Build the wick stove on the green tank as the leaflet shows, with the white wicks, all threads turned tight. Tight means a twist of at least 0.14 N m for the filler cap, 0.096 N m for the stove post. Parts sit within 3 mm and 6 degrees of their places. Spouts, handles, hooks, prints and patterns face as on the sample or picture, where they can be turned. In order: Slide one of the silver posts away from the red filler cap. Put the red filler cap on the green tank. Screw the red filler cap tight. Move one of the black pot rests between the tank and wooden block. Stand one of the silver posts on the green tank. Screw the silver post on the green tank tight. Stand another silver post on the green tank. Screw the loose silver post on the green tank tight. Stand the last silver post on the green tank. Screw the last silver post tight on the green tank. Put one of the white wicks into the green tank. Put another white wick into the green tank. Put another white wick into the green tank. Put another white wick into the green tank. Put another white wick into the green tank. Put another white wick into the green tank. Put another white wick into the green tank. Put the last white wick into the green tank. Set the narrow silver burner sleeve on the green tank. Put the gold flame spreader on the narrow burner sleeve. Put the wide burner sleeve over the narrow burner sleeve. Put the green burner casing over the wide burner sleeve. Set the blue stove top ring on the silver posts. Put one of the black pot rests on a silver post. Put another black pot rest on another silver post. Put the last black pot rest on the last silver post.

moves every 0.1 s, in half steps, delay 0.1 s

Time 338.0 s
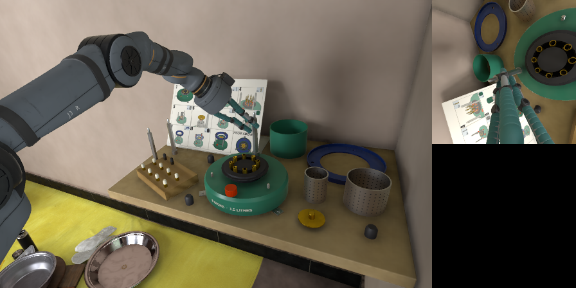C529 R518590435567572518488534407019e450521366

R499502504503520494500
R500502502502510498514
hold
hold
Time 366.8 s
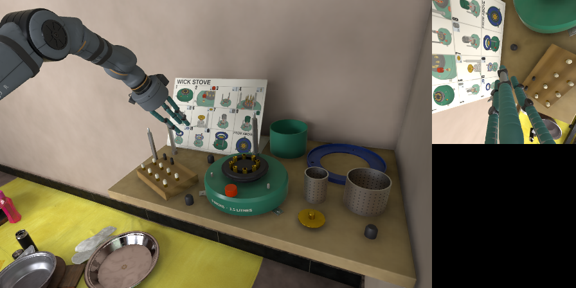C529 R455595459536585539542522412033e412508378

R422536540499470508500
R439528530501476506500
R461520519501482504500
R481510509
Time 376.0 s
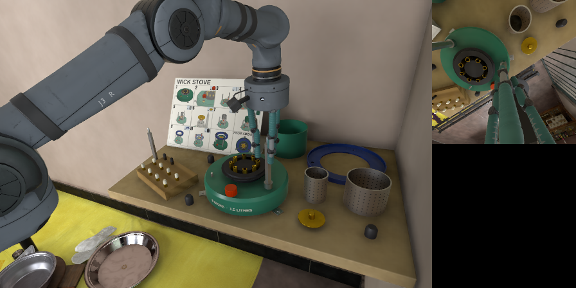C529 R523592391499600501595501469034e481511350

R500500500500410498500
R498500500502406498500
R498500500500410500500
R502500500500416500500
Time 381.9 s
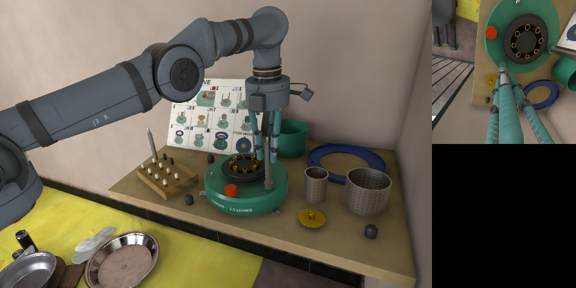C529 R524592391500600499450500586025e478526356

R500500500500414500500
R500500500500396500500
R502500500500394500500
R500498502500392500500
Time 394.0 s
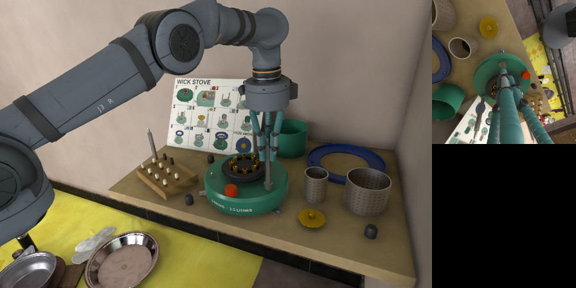C529 R524593391500600499465499406014e480515353

R500500500500608500500
R500500500500608500500
R500500500500608500500
R500500500500608500500
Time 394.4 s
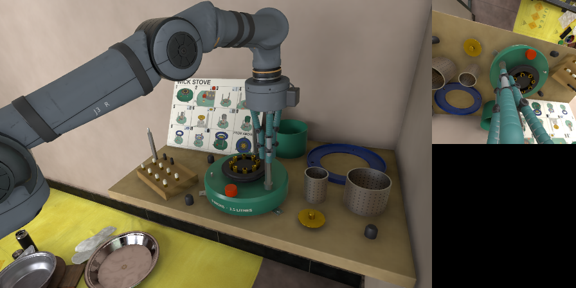C529 R524593391500600499405500470014e478518354

R500500500500608500500
R500500500500608500500
R500500500500610500500
R500500500500610500500
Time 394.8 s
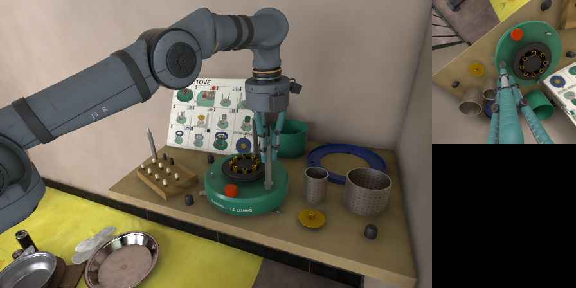C529 R524593391500600499408500539014e478521355

R500500500500608500500
R500500500500608500500
R500500500500584500500
R500500500500540500500
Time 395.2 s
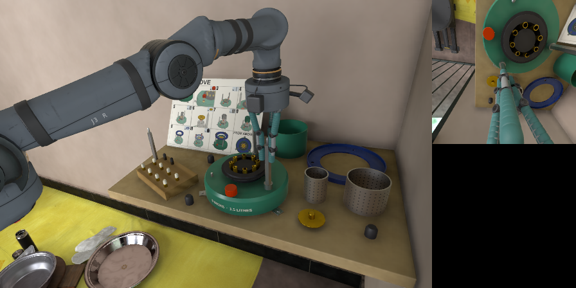C529 R524593391500600499463500593014e477525356

R500500500500510500500
hold
hold
R500500500500500500511
hold
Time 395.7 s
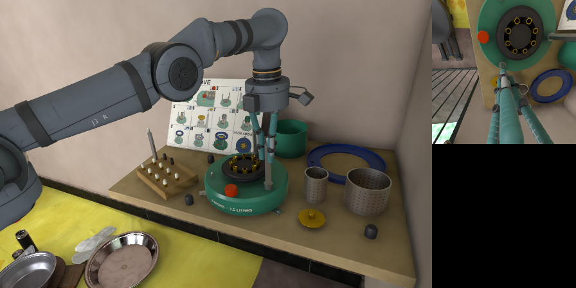C529 R524593391500600499473500596014e477526356

hold
hold
hold
hold
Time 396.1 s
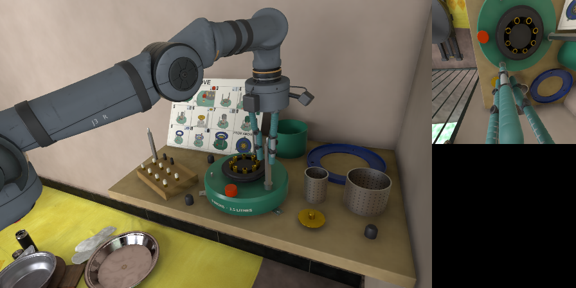C529 R524593391500600499473500596025e477526356

R500500500500476500500
R500500500500436500500
R502500500500408500500
R500500500500400500500
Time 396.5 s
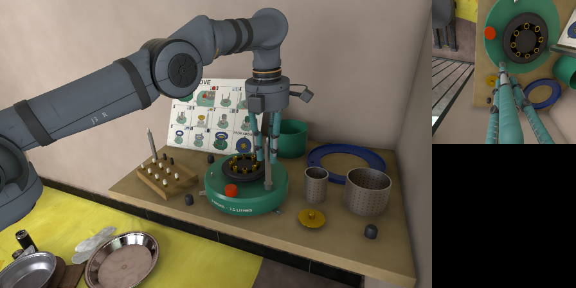C529 R524593391500600499445500583025e477525355

R502500500500398500500
R500500500500398500500e502484498
R502498500500398500500
R500500500500398500500
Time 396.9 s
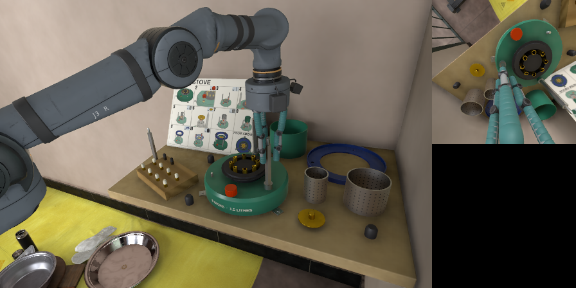C529 R524593391500600499403500522025e478520355

R500500500502398500500
R500500500502398500500
R500500500500398500500
R500500502500398500500
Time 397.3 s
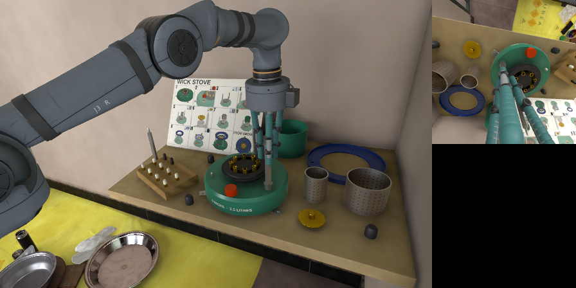C529 R524593391500600499414499449025e479516354

R500500500500398500500
R500500498500398502500
R500498500500398500500
R502500500502398500500
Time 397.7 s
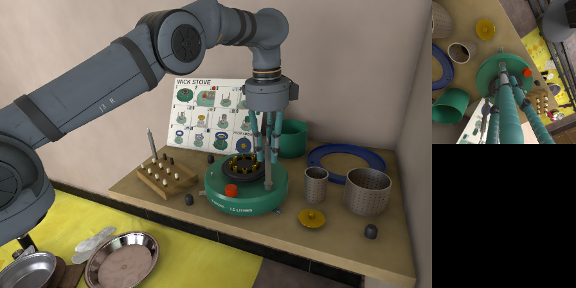C529 R524593391500600499473499404025e480515353

R500500500500398500500
R500500498500398502500
R498500500500398502500
R500500500500398500500
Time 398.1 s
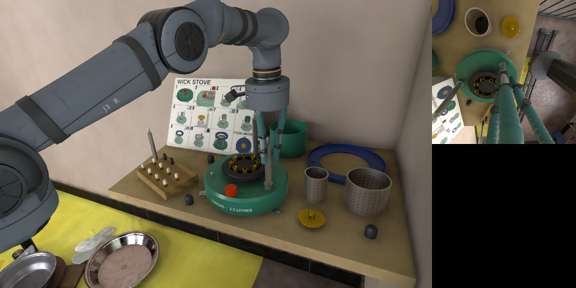C529 R524593391499600499547499412025e481514351

R500500500502398500500
R500500500500398500500
R500500500500420500482
R498500502500462500500
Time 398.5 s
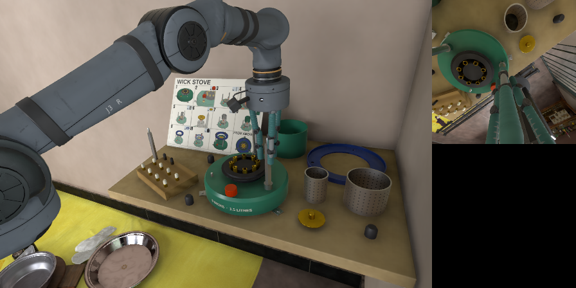C529 R524593391500600499594500467025e482514350

R500500500
R500500498500500502500
R500500500
R500500500500500500500
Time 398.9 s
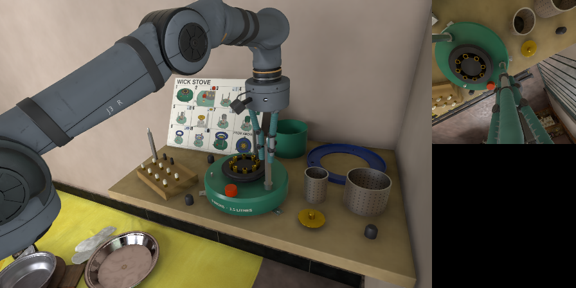C529 R524593391499600499597501476015e483515350

hold
hold
R500500500500526500500
R500500500500570500500
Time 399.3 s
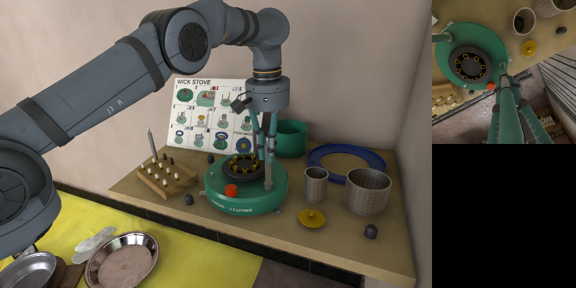C529 R524593391499600499597500474014e482514350

R500500500500600500500
R500500500500610500500
R500500500500612500500
R500500500498612500500
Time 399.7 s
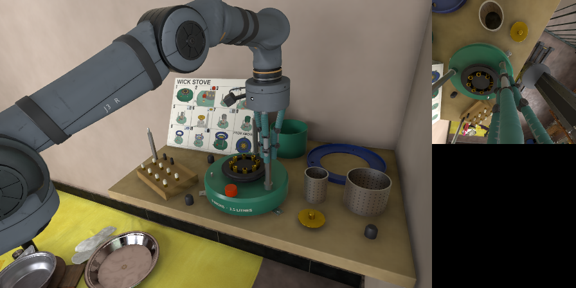C529 R524593391499600500555500416014e482514351

R500500500498612500500
R500500500500612500500
R500500500500610500500
R500500500498612500500
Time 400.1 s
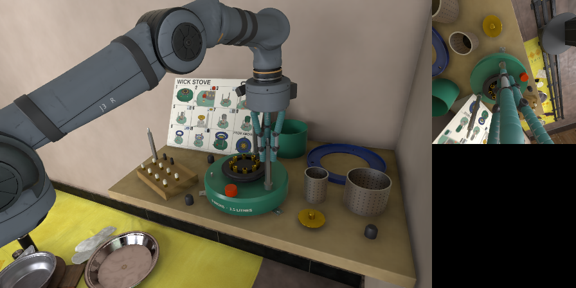C529 R524593391499600500465499406014e480515352

R500500500498612500500
R500500500498612500500
R500500500498612498500
R500500500500612498500
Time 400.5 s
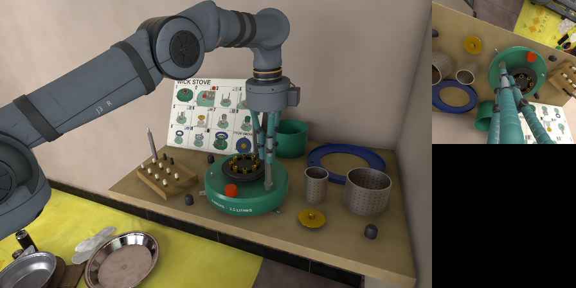C529 R524593391499600499407499463014e479517354

R500500500500610500500
R502500500498612500500
R500500500500588500500
R500500500500544500500
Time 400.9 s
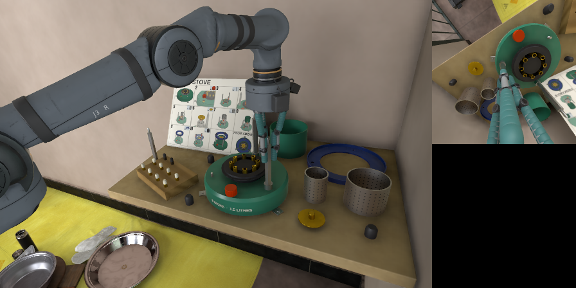C529 R524593391499600499405500531015e478520355

hold
R500500500500504500500
hold
hold
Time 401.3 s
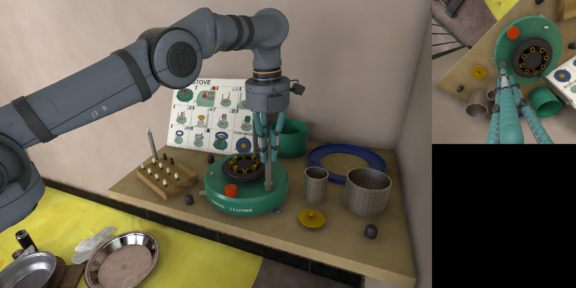C529 R524593391500600499409500541015e478520355

R502500500500502500515
hold
hold
R498500502500502500500
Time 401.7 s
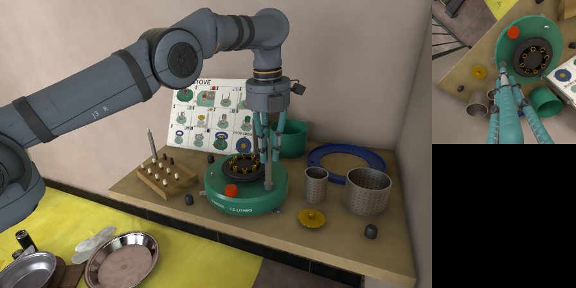C529 R524593391500600499409500541029e478521355

hold
R500500500
R500498498
R500480498
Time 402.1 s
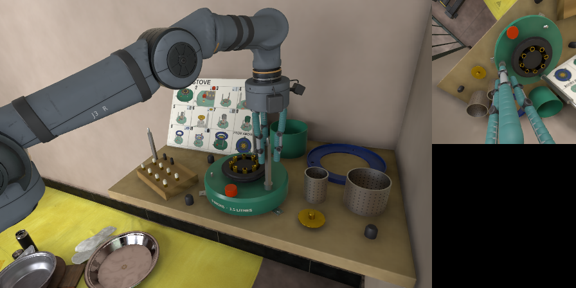C529 R524593391500600499409500542030e478521355

R500460500
R500450500
R498450498500500500505
R496464497500498500500
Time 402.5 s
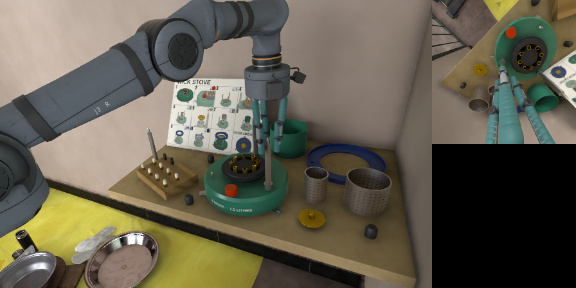C529 R524585391500600500409500542030e479517354

R493480495500496500500
R480492487500492500500
R468494480500488500500
R449496477502480498500e428450492
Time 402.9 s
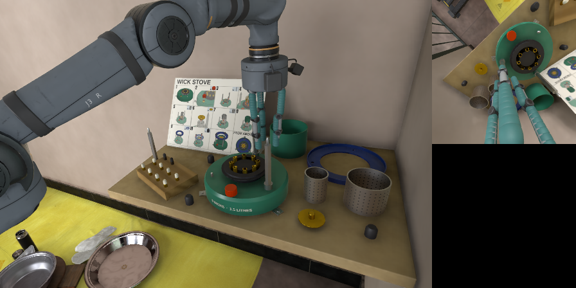C529 R521581389500600500407500538035e476512353

R434500479503472496500e416452493
R419506489504468499500e413452488
R413512502504464499500
R413516518504462499500
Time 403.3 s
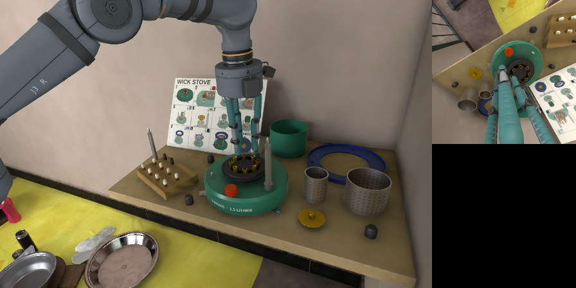C529 R506581386501600504402500517035e459501351

R413520532504462501500
R413522547506464501500
R413524557506464501500
R416524565506464501500
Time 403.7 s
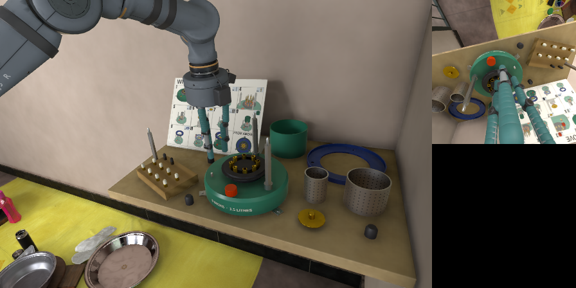C529 R487586394500600509401501489035e444496352

R419526572508464501500
R421526578510466501500
R422526580510468501500
R426524583510468501500
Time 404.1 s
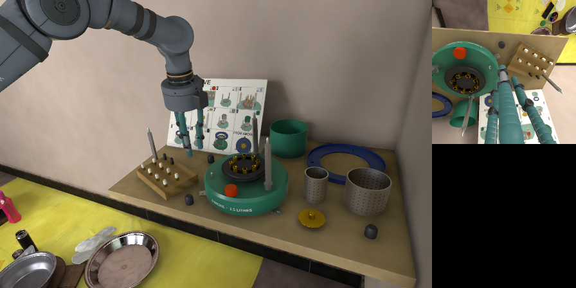C529 R468592412496599514408502461035e434499360

R428524583510468501500
R430524583510470499500
R430524583510470499500e471540538
R428524583512468500500
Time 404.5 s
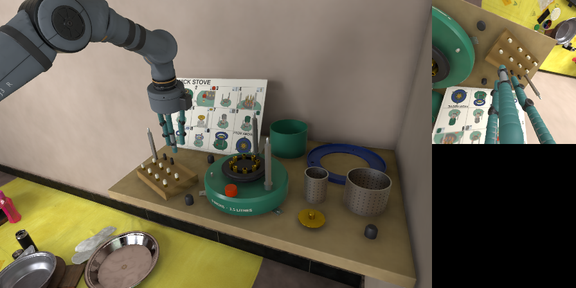C529 R455597428492598518418504443035e430504367

R428524581512468500500
R427522577514470500500
R428518567514470498500
R441512548510476497500
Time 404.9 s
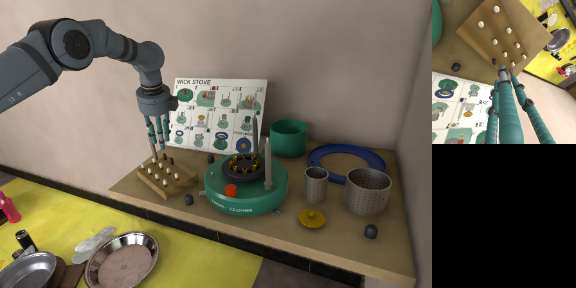C529 R439602445488596524434510426035e424513375

R460506529508484497500
R482504512506492499500
hold
hold
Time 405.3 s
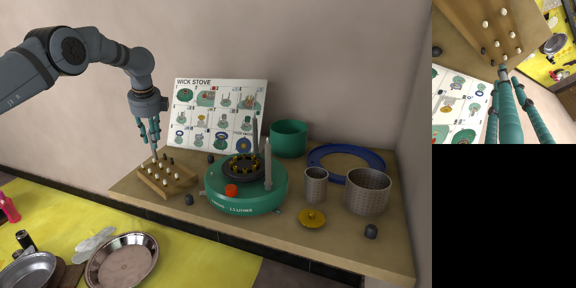C529 R431604450487595527442515420035e419516378

hold
hold
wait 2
R494500513
R489502525
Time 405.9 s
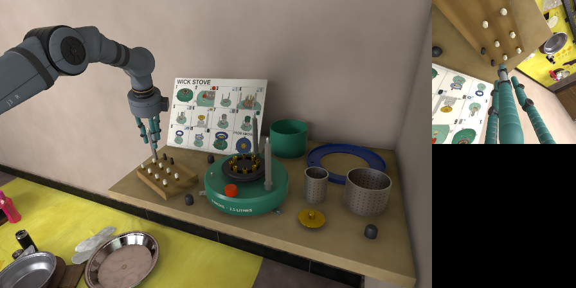C529 R431603450487595528442515420035e420516379

R486506528
R488506527
R489504523
R491504521
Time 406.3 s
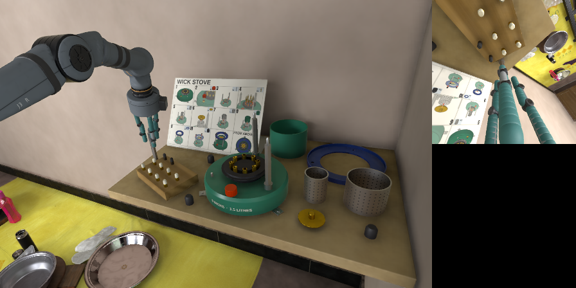C529 R429604456487595527442515420035e420520381

R491504519
R492506515
R497502510
hold
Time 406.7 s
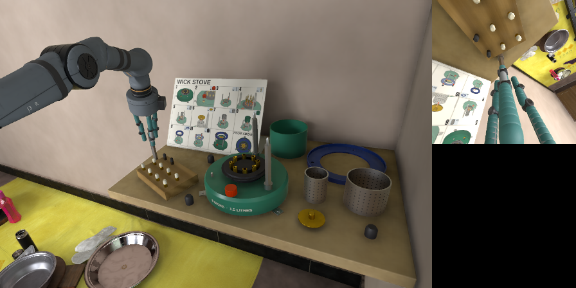C529 R427605460487595527442515420035e420525384

hold
R500500500500502500476
hold
R500500500500500500500
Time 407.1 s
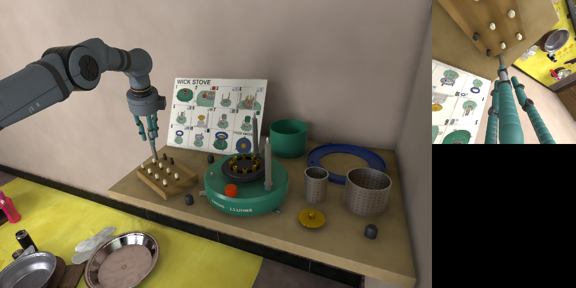C529 R427605460487595528441515420032e420525384

hold
hold
hold
hold
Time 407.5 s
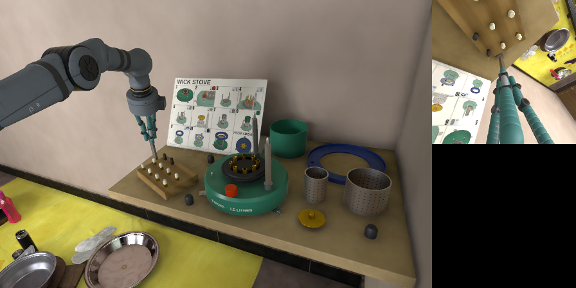C529 R427605460487595528442515420019e420525384

hold
R500496500
R500480500
R501458496500498500500
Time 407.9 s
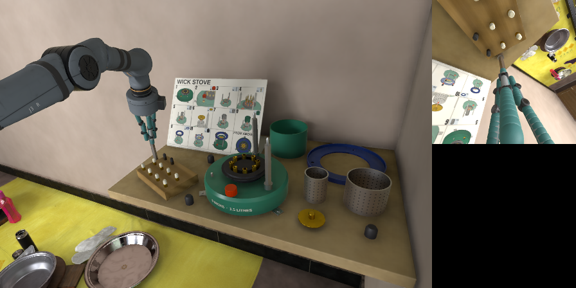C529 R427605460487595527442515420019e420525384

R508438485500492500500
R518428474498486500500
R532434456498478500500
R548448442498472502500
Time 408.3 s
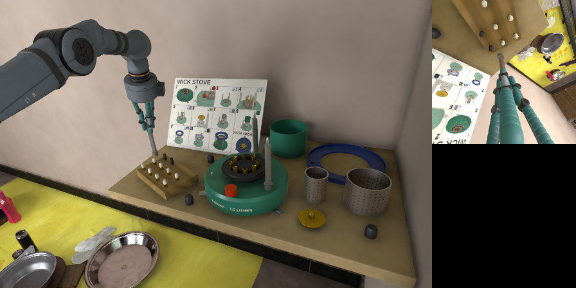C529 R429592456485595526448515416019e422517382

R564462432498470502500
R573472427498470502500
R579482428498470500500
R582488429498472500500
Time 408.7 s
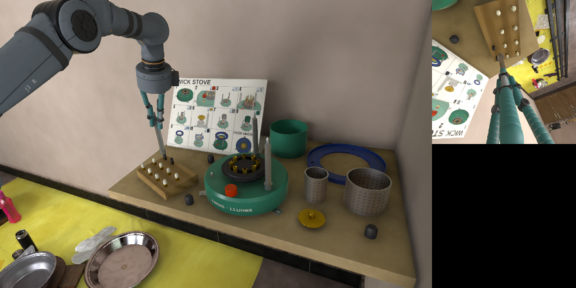C529 R445583440479595521470514406019e434504373

R584492431498474500500
R586494433500476502500e562500472
R588496435500478502500
R587498437500480500500
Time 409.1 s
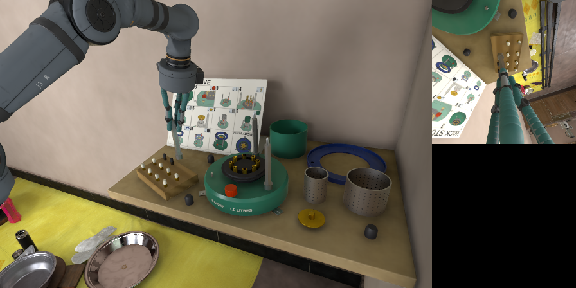C529 R464582425475595517487514402019e447502366

R587498439500480500500
R587502439500482500500
R576506450502486500500
R560508462502490500500
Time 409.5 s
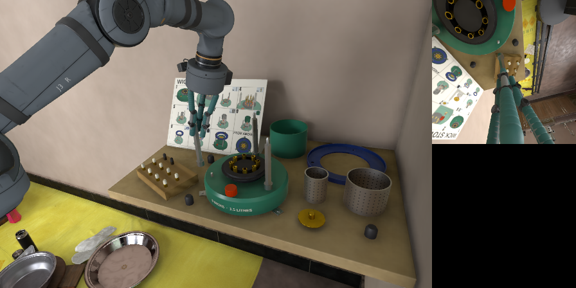C529 R480582414473595514499514401019e458503362

R536510477500494500500
R516514490
R505512497
hold
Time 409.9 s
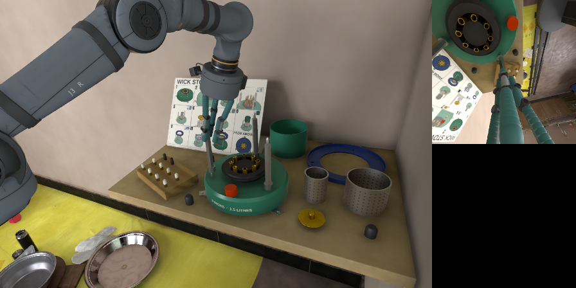C529 R486585410472595513503515401019e465506359

hold
R500498500500498500500
hold
R500500500500500500500
